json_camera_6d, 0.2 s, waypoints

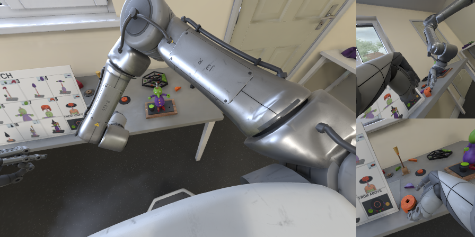R -338 25 612, -74 24 62, 28 -73 62, 45, tips 12 9 134, 17 93 135, 7 47 80, -11 43 71. L -442 125 415, 44 -14 89, -30 91 29, 0, tips 23 -48 87, 19 -52 134, 7 -47 80, -11 -44 71. Base. Camera 551, 0 -60 -80
{"right": {"position": [-0.338, 0.025, 0.612], "rotation": [-0.604, -0.639, -0.476, 0.284, -0.731, 0.620], "gripper": 0.045, "thumb": [0.012, 0.009, 0.134], "index": [0.017, 0.093, 0.135], "middle": [0.007, 0.047, 0.080], "ring": [-0.011, 0.043, 0.071]}, "left": {"position": [-0.442, 0.125, 0.415], "rotation": [0.843, 0.399, -0.362, -0.304, 0.907, 0.292], "gripper": 0.000, "thumb": [0.023, -0.048, 0.087], "index": [0.019, -0.052, 0.134], "middle": [0.007, -0.047, 0.080], "ring": [-0.011, -0.044, 0.071]}, "base": [0.000, 0.000, 0.000]}

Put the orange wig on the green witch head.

{"right": {"position": [-0.350, 0.029, 0.623], "rotation": [-0.605, -0.640, -0.474, 0.286, -0.730, 0.621], "gripper": 0.045, "thumb": [0.012, 0.009, 0.134], "index": [0.017, 0.093, 0.135], "middle": [0.007, 0.047, 0.079], "ring": [-0.011, 0.043, 0.071]}, "left": {"position": [-0.442, 0.125, 0.415], "rotation": [0.843, 0.399, -0.362, -0.304, 0.907, 0.292], "gripper": 0.000, "thumb": [0.023, -0.048, 0.087], "index": [0.018, -0.052, 0.134], "middle": [0.007, -0.047, 0.081], "ring": [-0.011, -0.044, 0.071]}, "base": [0.000, 0.000, 0.000]}
